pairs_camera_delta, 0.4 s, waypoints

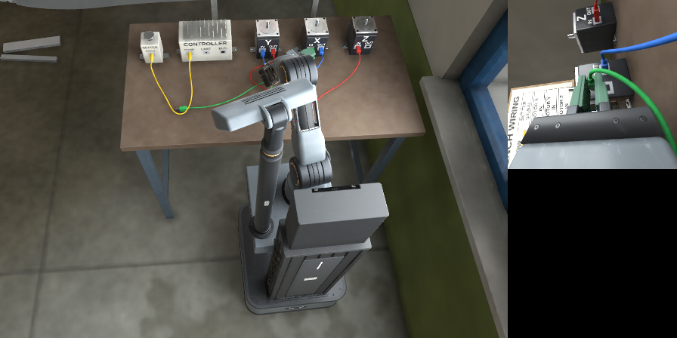R 215 -441 1618, 82 -49 29, -3 47 88, 12. Base. Camera 2163, 3 -45 -89

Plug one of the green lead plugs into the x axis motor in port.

position x=+0 y=+7 z=+19 rotation rx=-0.1 ry=-0.1 rz=+0.0 grip=-12 | base forward=+0 left=+0 turn_left=+0.0
